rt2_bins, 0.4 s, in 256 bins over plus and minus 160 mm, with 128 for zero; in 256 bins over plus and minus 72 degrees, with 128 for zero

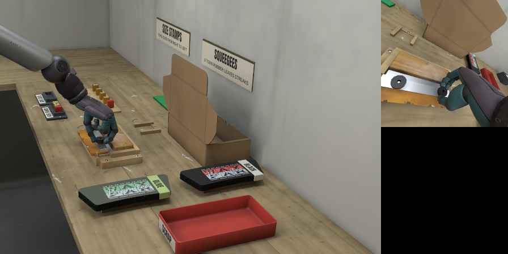R 616 -65 66, -2 -1 -100, 100 -1 -2, 20, tips 15 30 124, 24 65 125, 6 64 125, -10 41 57, -22 40 52. Base. Camera 685 -1384 631, 14 92 -37, 99 -13 4

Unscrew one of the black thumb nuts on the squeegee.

0 129 128 129 128 127 188 243 128 128 128 128 128 128 128 128 128 127 129 126 127 129 127 128 128 128
